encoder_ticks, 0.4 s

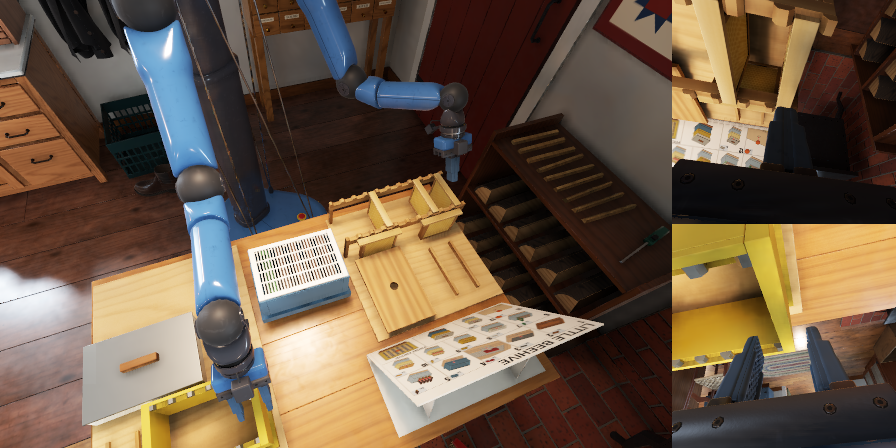R joints 32 37 63 1 -70 -1, 654 -574 160, 43 -26 -87, 52 86 0, 45. L joints 6 24 86 17 -86 -34, 666 213 170, 43 -25 -86, 50 86 0, 0. Torso joints 720. Base. Camera 804 -547 921, -33 45 -83, 78 63 4
2414,2468,2764,2055,1251,2036,45,2119,2322,3028,2247,1075,1662,0,720,0,0,2048

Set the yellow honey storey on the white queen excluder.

2413,2466,2730,2054,1288,2037,45,2119,2322,3028,2247,1075,1662,0,720,0,0,2048
